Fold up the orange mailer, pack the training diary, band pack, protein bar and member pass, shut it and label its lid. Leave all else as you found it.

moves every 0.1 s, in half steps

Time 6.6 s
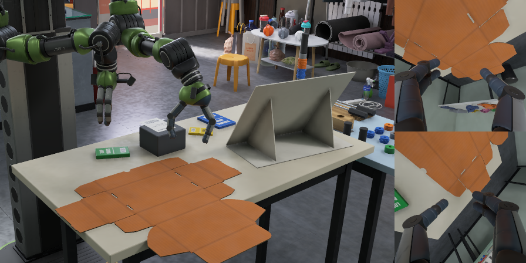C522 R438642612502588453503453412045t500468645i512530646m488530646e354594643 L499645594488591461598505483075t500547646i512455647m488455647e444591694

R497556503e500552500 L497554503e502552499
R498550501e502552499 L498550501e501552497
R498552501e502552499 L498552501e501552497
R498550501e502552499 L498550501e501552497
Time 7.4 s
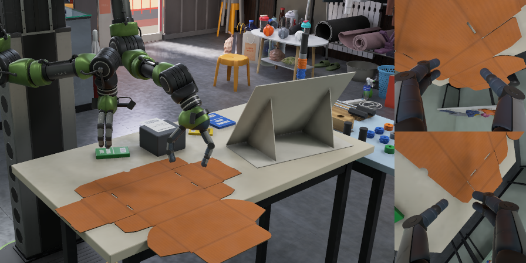C522 R438660612502588453503453412045t500468645i512530646m488530646e354612643 L499663594488591461598505483075t500547646i512455647m488455647e444609694

R498532501e504546498 L498532501e501546497
hold
hold
hold
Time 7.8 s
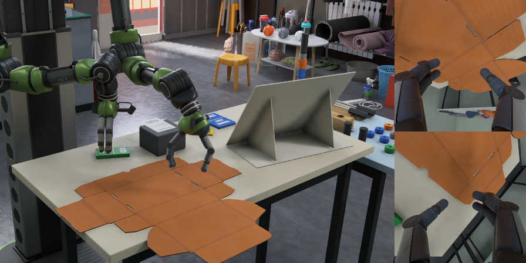C522 R438663612502588453503453412045t500468645i512530646m488530646e354618643 L499666594488591461598505483075t500547646i512455647m488455647e444615694

hold
hold
R505502502 L506500504
R512500501 L511498506
R512500501500498500500 L511498506
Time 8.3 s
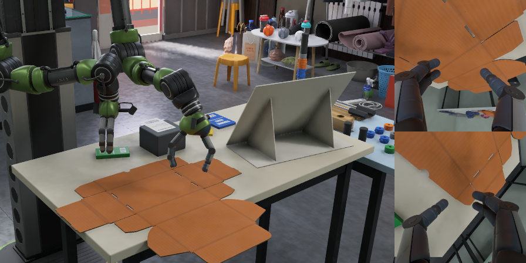C522 R439663612502588453503453412045t500468645i512530646m488530646e355617643 L500666595488591461598505483075t500547646i512455647m488455647e444615694

hold
R501500502
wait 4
L500498500
hold
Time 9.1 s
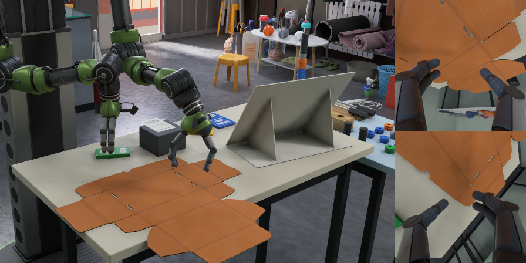C522 R440663612502588453504453412045t500468645i512530646m488530646e356617643 L501666595488591461598505483075t500547646i512455647m488455647e444614694

hold
hold
R497526499 L496544495
R494554496 L494584492
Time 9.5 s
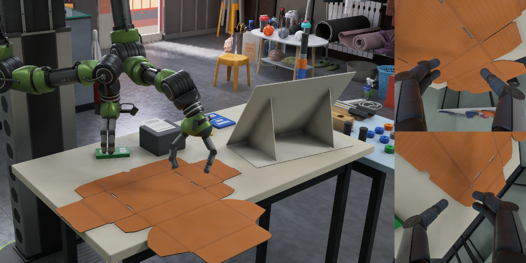C522 R440664612502588453504453412045t500468645i512530646m488530646e356617643 L501667595488591461598505483075t500547646i512455647m488455647e445614693

R493576494 L492598493
R493576494 L496576495
R494564496 L496550502
R496546500 L497534503
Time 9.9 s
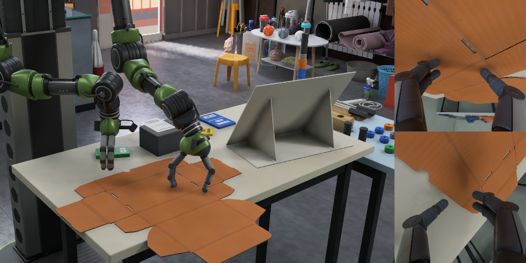C522 R439678611502588453504453412045t500468645i512530646m488530646e355617643 L500682593488591461598505483075t500547646i512454647m488455647e446614691

R498530501 L497518503
R500520500 L497518503
hold
hold
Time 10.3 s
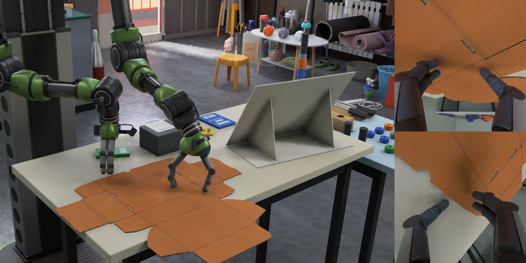C522 R439681612502588453504453412043t500470645i512530646m488530646e355617643 L500682593489591460598505483075t500547645i512454646m488455647e446613691

Rt500498501
Lt500501500
Rt500497501
hold
R502504495t500496501
R505504491
R509504485t500495502 Lt500502501
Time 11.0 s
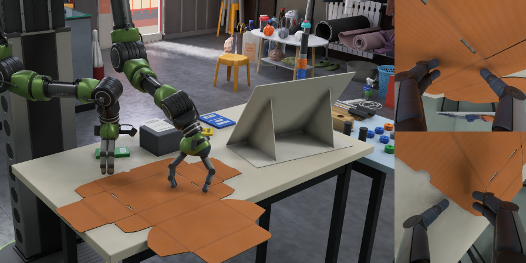C522 R439681611502588453504453412043t500470645i512530646m488530646e355617643 L500682593488591460598505483076t500547645i512454646m488455647e446613691

R513504481
R513504481t500495502 Li500501502
R512506483
Rt500495501
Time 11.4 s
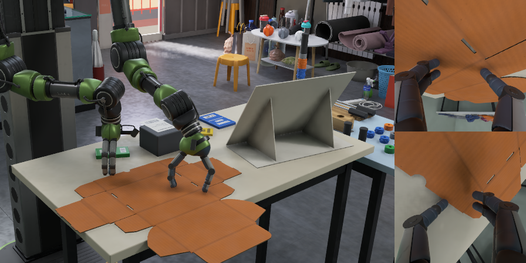C522 R440680609502589454505454411045t500468646i512530646m488530646e358617642 L500682593488591460598505483076t500547646i512455647m488455647e446613691

Rt500496501
hold
R507508492 Li500499501
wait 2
R507504492t500498501
R506500493 Li500498501
